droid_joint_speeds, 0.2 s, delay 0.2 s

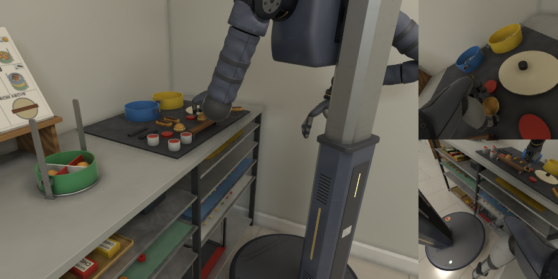R joints -52 30 1 130 49 -63 -34, 119 -201 810, -38 7 -92, 63 74 -21, 96, tips 15 -12 123, 21 106 124, 4 106 125, -13 107 122, -28 104 102. L joints 14 13 -41 98 -19 -86 81, 510 124 835, 12 -7 -99, -78 -62 -5, 32, tips 15 -14 124, 15 -79 126, 6 -44 74, -10 -40 66, -22 -39 59. Torso joints 799. Base. Camera -576 800 1253, 77 -51 -39, -55 -84 0

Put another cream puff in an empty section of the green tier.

[0.00, 0.00, 0.00, 0.00, 0.00, 0.00, 0.00, 0.00, 0.000, 0.000, 0.000, 0.000, 0.000, 0.000, 0.000, 0.000, 0.000, 0.000, 0.000, 0.000, 0.000, 0.000, 0.000, 0.00, 0.00, 0.00, 0.00, 0.00, 0.00, 0.00, 0.78, 0.000, -0.014, 0.000, 0.000, 0.023, 0.000, 0.000, 0.000, 0.000, 0.000, 0.000, 0.000, 0.000, 0.000, 0.000, 0.000, 0.000, 0.000, 0.00]
